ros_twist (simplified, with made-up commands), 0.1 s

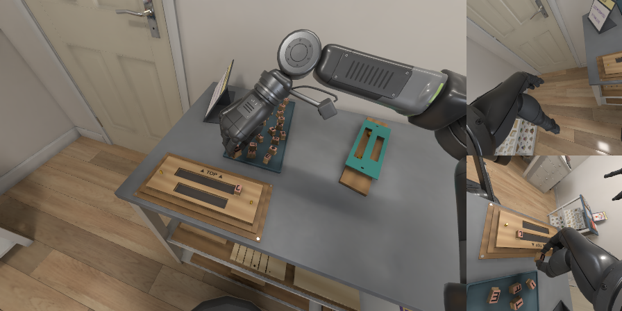R 484 -97 90, 19 10 -98, -47 88 0, 7, tips 16 30 124, 16 60 125, 7 45 63, -10 42 56, -22 41 51. L 385 334 276, 0 0 -100, -100 0 0, 96, tips 15 12 123, 21 -106 124, 4 -106 125, -13 -107 122, -28 -104 102. Base. Head -12 35. Camera 199 -17 405, 64 -17 -75, -20 -98 5

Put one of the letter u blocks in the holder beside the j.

right_twist: {linear: {x: -0.130, y: 0.043, z: -0.020}, angular: {x: -0.06, y: 0.02, z: 1.19}}
right_gripper: {position: 0.000}
right_thumb: {thumb_x: 0.000, thumb_y: 0.000, thumb_z: 0.000}
right_index: {index_x: 0.000, index_y: 0.000, index_z: 0.000}
right_middle: {middle_x: 0.000, middle_y: 0.000, middle_z: 0.000}
right_ring: {ring_x: 0.000, ring_y: 0.000, ring_z: 0.000}
right_little: {little_x: 0.000, little_y: 0.000, little_z: 0.000}
left_twist: {linear: {x: 0.000, y: 0.000, z: 0.000}, angular: {x: 0.00, y: 0.00, z: 0.00}}
left_gripper: {position: 0.096}
left_thumb: {thumb_x: 0.000, thumb_y: 0.000, thumb_z: 0.000}
left_index: {index_x: 0.000, index_y: 0.000, index_z: 0.000}
left_middle: {middle_x: 0.000, middle_y: 0.000, middle_z: 0.000}
left_ring: {ring_x: 0.000, ring_y: 0.000, ring_z: 0.000}
left_little: {little_x: 0.000, little_y: 0.000, little_z: 0.000}
cmd_vel: {linear: {x: 0.000, y: 0.000}, angular: {z: 0.00}}
head: {pan: 0.00, tilt: 0.00}
